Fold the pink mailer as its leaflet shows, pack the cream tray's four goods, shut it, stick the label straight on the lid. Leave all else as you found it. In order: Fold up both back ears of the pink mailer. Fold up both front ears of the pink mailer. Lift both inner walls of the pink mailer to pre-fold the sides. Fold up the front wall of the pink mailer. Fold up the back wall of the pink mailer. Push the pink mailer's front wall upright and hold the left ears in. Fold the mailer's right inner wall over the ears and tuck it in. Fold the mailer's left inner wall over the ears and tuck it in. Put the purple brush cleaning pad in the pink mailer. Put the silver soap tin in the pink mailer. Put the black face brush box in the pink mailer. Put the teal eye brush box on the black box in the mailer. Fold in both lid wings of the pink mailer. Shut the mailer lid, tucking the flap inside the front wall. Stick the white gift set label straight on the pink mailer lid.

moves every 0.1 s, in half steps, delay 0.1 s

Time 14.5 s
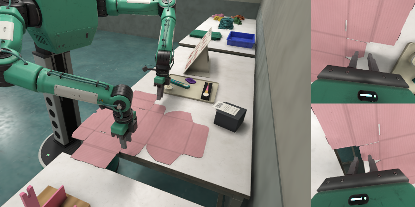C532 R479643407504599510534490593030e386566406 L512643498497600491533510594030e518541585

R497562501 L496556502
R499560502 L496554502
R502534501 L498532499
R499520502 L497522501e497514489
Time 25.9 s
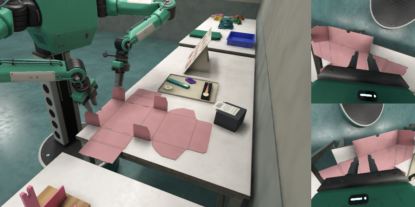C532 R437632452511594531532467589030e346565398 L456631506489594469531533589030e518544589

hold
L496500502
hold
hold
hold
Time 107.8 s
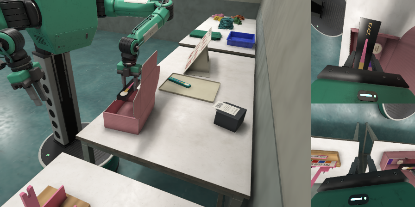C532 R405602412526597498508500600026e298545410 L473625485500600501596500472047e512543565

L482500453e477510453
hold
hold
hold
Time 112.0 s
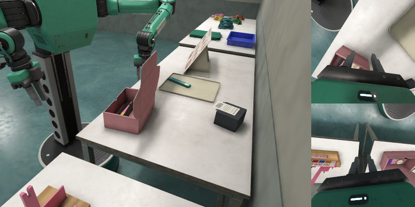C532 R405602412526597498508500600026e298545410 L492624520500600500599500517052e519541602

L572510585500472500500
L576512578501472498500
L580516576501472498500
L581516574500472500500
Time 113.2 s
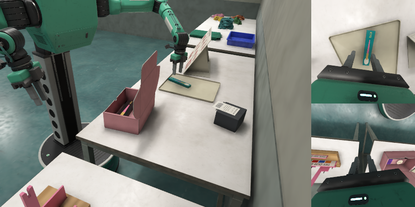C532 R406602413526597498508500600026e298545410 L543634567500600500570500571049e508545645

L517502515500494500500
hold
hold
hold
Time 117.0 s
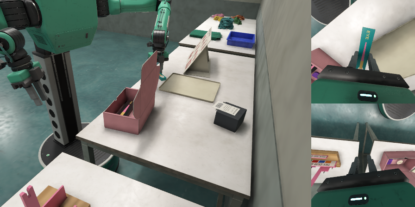C532 R406602412526597498508500600026e298545410 L506627542500600500591500541031e513541631

L423488431500528500500
L429490425500528500500
L438494419499526502500
L442494412499526502500e508498392
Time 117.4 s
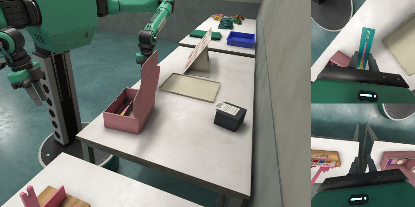C532 R406602412526597498508500600026e298544410 L491625527500600500598500522031e518540613

L450500410499526502500
L456500404498528499500
L460502402498528499500
L461502400500528500500e482510390
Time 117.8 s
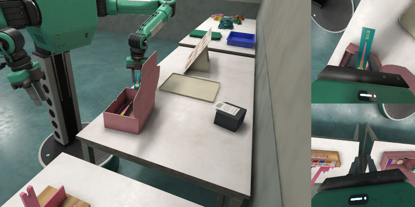C532 R406602412526597498508500600026e298544410 L481625507500600500600500502031e518541590

L461504400499528502500e474508390
L463502401497526501500
L463502401498526499500
L464504410500526500500
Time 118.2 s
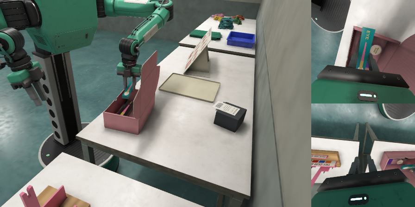C532 R405602412526597498508500600026e298545410 L473626485500600500599500483031e513543567

L477502443
L492498479497506501500
hold
hold
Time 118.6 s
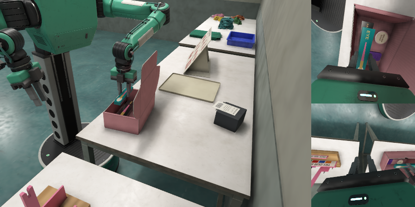C532 R405602412526597498508500600026e298545410 L469626474500600500596501473031e508546555

hold
hold
L500500504
hold
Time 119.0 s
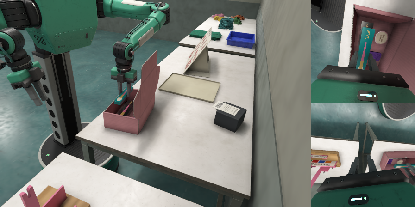C532 R405602412526597498508500600026e298545410 L469626475500600500596500473031e508546555

hold
L501498503
hold
hold
L498532503e495512490
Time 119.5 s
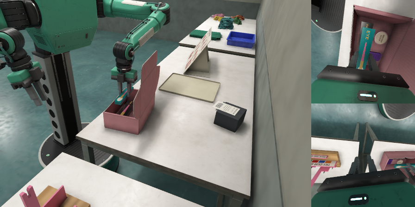C532 R405602412526597498508500600026e298545410 L469626475500600500596500473031e509546556

L498566503
L500584504
L501576503
L501556503
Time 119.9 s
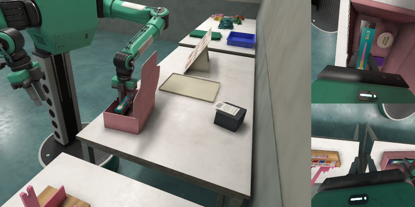C532 R405602412526597498508500600026e298545410 L469640475499600500596501473031e508551554

L500536504
L499516502
L499510502
hold
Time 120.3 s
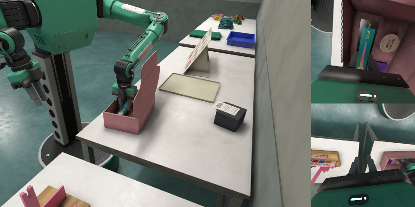C532 R405602412526597498508500600026e298545410 L469647475499600500596501473031e507557553

hold
hold
L499500502500500500509
R503498502500498500500 L499494502
R523498505503486495500 L499468502
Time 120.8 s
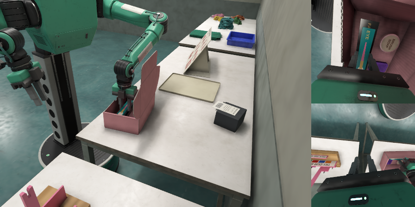C532 R405602412526597498508500600026e298545410 L469647475500600500596500473035e507558553

R544498509506472490500 L501436503e504460500
R555498513507464488500 L501422503
R556500512507464488500 L501422506500500500497
R556500512508466486500 L504428512500500500496
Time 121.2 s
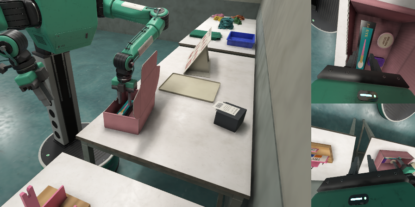C532 R413602413530595506491496600026e303544407 L469637475500600500596500473040e508551554

R556498512508464486500 L511430521
R554498512508464486500 L517440537500500500497e516460536
R555498511510464487500e555496480 L524448548
R555498511508466486500e554494482 L527454555500500500497
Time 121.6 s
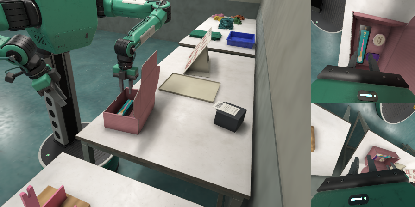C532 R425603415535591521465492593026e312543403 L471623479500600500596500473033e510543560

R555498511507464488500 L531452557
R554500512507464488500 L530454558502500501497
R554498512508464486500 L530452558
R552498511508466486500 L528454557
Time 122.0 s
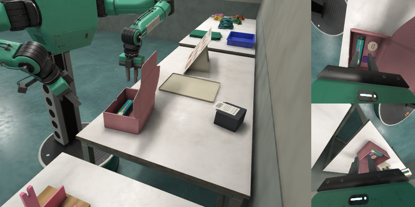C532 R437603417535586537442490581026e324543399 L477613490500600500596500473027e515536573

R550498510507464488500 L530454558
R550498510507464488500 L528456557
R552498511508464486500 L529454556501500503500
R552500511510464487500 L530454554
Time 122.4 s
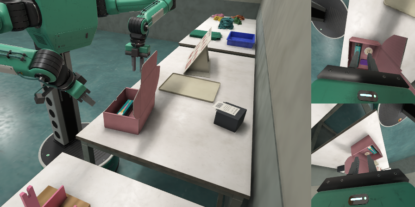C532 R447603419531580551422491562026e337545397 L483604502500600500596500473027e517531587

R550500510507466488500e581514499 L532458551e501482559
R551498508507466488500e585512503 L541464540e498482548
R555498506506468490500 L548474525
R567500499505474492500 L559484508
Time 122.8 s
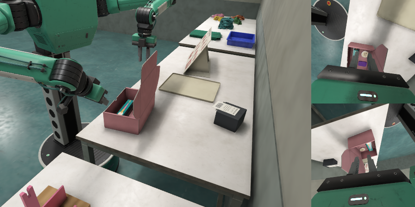C532 R458603420524574563408495540026e353548396 L490595511498600500596502473027e517528600

R580500489504484493500 L565492494
R595498479502492497500e612510528 L571498485
R595498477e615504534 L566500485
R562496487 L543498491
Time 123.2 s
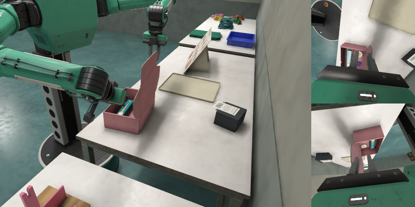C532 R475604418518570569404498527026e374551400 L504594510498600500596502473027e517528602

hold
R496496500
hold
hold
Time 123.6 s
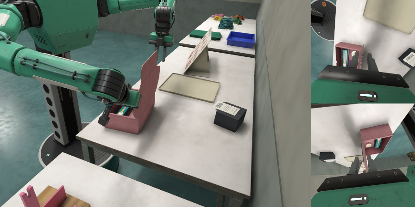C532 R483603416518571569404498526026e383551403 L510593509498600500596502473027e517529602

hold
R502500504 L502500501
L500500500
R499498502
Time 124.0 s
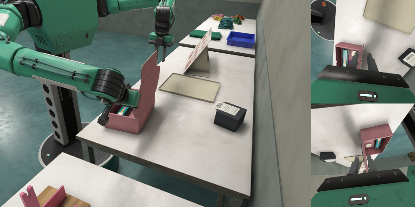C532 R483603416518571568404498527026e383552403 L510594509498600500596502473027e517529602

hold
hold
hold
R505520522500504500500 L497530501500498500500
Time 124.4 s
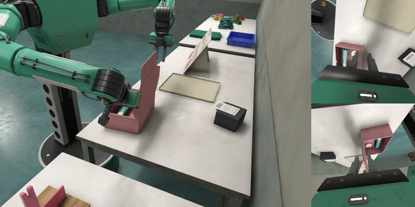C532 R483604416518571568404498527026e383552403 L510594509498600500596502473027e517529602

R512540538500508500500 L496558500e503524483
R513540536 L494556501500498500500
R508520521500502500490 L497530501500498500489
R502508513 L498512503
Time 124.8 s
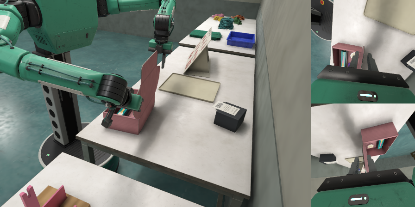C532 R486610422520571568405498530023e384555403 L509603508498600501597502474026e518532600

R497502508498500499484 L498506503500500500484
hold
R498500503 L499504502
hold
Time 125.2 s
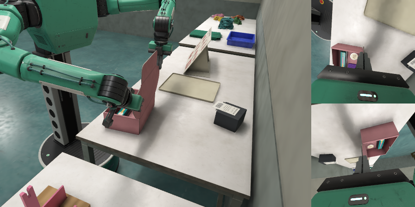C532 R486611423520571568405498530001e384555403 L509604509499600501597502474001e518533600

hold
R493500507500518500500 L492504502500484500500
R485500512500534500500e442492480 L483504501500470500500
R479500515498540499500e427488478 L476504501500462500500
R481500516499540497500e433490482 L477504500500460500500
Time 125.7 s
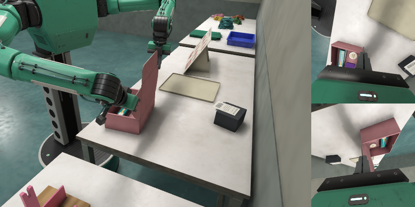C532 R484611424530571564410498544001e378554401 L507604509499600500599501487001e518533600

R481500519498542499500e438488485 L478504498500460500500
R483500520500540500500e448486489 L479504496500462500500
R485500521501540498500e451478491 L478504493500460500500
R485500521499540497500e459476493 L479504492500460500500
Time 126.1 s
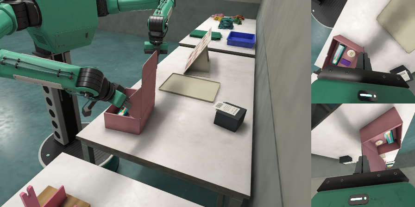C532 R480611426548571552427499568001e364551398 L503604509499600500599501515001e518532600

R485500524498540499500e470470495 L478504491500460500500
R485502524499540497500e476466497 L479504489500462500500
R487502525500538496500e488458500 L477504488498462499500
R487504525499536494500e499448502 L477504488499462497500
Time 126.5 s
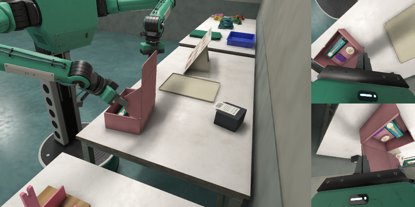C532 R477611430562570535451501587001e355545397 L499604507500600500591500542001e518531597

R487506525500532493500e505460503 L479504489499468497500
R487506525501526491500e497496501 L480504490498474496500
R489508526501524491500e483546497 L479506492498476496500
R488510528500526488500 L478506491496472495500
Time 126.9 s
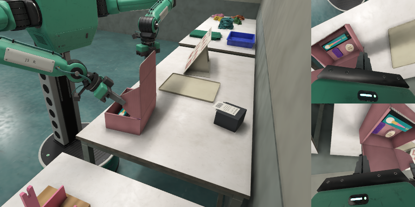C532 R474612433572567518472503596001e353538397 L495605505505600498579497562001e517530594

R486510529501530487500 L474506489494468494500
R486512529502532485500 L474508489494466494500e496494469
R489512529502534485500 L472508488493466493500
R491512530503534483500 L474508489491466492500
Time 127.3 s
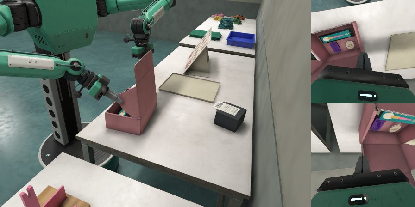C532 R471614438580560500497505600001e347555397 L491607503513599496562495578001e517529590

R491514530503534483500 L474508489491466492500
R492514528504532482500 L475508487491466492500
R490516527503532480500 L475508487489466491500
R488520523501526475500e512568522 L475508487487468490500
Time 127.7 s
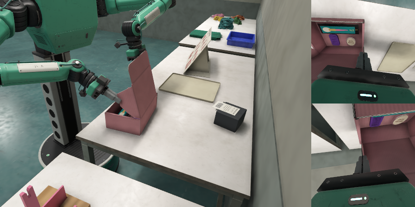C532 R470616443585549480523501597001e348571400 L486609501523597493540497592001e516529584

R486524519497518470500e500564523 L476510490487470490500
R484530514493508465500 L473516495489476484500
R483536508490502463500 L472522499488484478500e488508450
R483540504486496465500 L472526504488494474500e484508446
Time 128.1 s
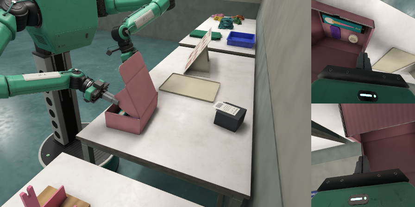C532 R467620446591527469534495594001e347584404 L482612499538592490521502598001e514530575

R485540502484492469500 L474530507492500471500e480514438
R489528503487494483500 L478532510496504469500e477520434
R496514502493498496500 L479532511497508470500e479524440
L489520507498508480500e486518463
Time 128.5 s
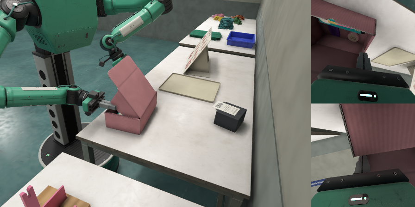C532 R464626445596505471529497596001e341593409 L477619500558580485522503598001e510532561

Le490506478
R499500506
hold
L502500501499500494513
